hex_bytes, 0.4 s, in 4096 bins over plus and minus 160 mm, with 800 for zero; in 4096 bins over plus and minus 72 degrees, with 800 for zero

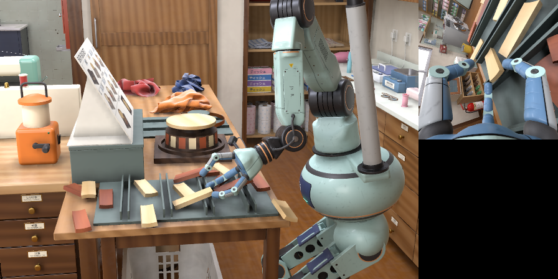R 3 563 1398, -87 44 -22, 43 90 10, 57, tips 0 -36 146, 32 19 146, -31 18 147. Base. Camera 633, 0 30 95, 100 0 0

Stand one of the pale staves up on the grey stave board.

80584481F800800800999800800800800800800800800800800800800
